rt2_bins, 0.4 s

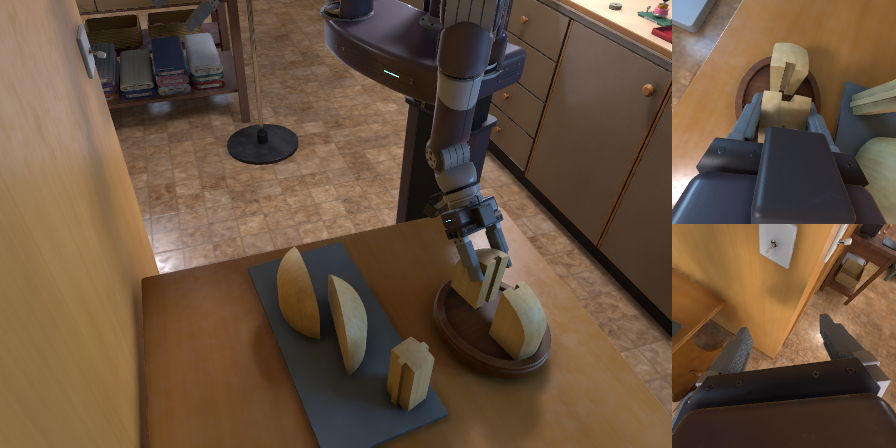R 416 -372 408, 83 4 -55, 26 -91 32, 94. L 244 453 142, 10 69 -72, 99 -14 1, 57. Base. Camera 878 796 816, -47 -59 -65, -78 62 1

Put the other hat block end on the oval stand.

0 128 128 128 128 128 128 0 128 128 112 126 130 130 157 128 128 128
